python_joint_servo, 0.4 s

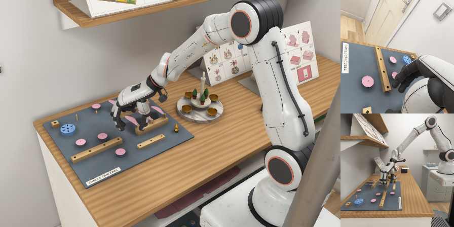R joints 0 29 108 53 37 -110, 653 121 88, 2 1 -100, 65 76 2, 52, tips 21 30 177, 34 103 178, 9 103 178, -14 58 94, -30 55 85. Torso joints 585. Base. Camera -215 617 898, 63 -49 -60, -59 -80 4
arm.servo_j([-0.006, 0.501, 1.878, 0.919, 0.641, -1.922])
arm.gripper.move(0.052)
arm.move_thumb(0.021, 0.030, 0.177)
arm.move_index(0.034, 0.103, 0.178)
arm.move_middle(0.009, 0.103, 0.178)
arm.move_ring(-0.014, 0.058, 0.094)
arm.move_little(-0.030, 0.055, 0.085)
torso.move(0.585)
base.move(0.000, 0.000, 0.000)

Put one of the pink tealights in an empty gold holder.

arm.servo_j([-0.144, 0.483, 1.992, 1.174, 0.501, -1.997])
arm.move_index(0.034, 0.103, 0.179)
